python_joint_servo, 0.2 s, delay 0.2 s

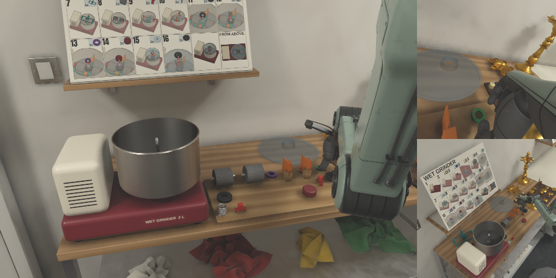R joints 79 12 82 0 -54 17, 228 -587 32, 19 -4 -98, -4 -100 3, 22, tips 22 28 128, 22 85 131, 8 52 90, -14 48 80. Torso joints 789. Base. Camera 115 381 562, 45 -78 -43, -87 -49 -3
arm.servo_j([1.377, 0.209, 1.432, 0.008, -0.938, 0.288])
arm.gripper.move(0.022)
arm.move_thumb(0.022, 0.028, 0.128)
arm.move_index(0.022, 0.085, 0.131)
arm.move_middle(0.008, 0.052, 0.090)
arm.move_ring(-0.014, 0.048, 0.080)
torso.move(0.789)
base.move(0.000, 0.000, 0.000)

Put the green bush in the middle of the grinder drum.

arm.servo_j([1.352, 0.220, 1.353, -0.014, -0.870, 0.321])
arm.move_thumb(0.022, 0.028, 0.129)
arm.move_middle(0.008, 0.053, 0.089)
arm.move_ring(-0.014, 0.048, 0.079)
base.move(0.000, 0.000, 0.001)
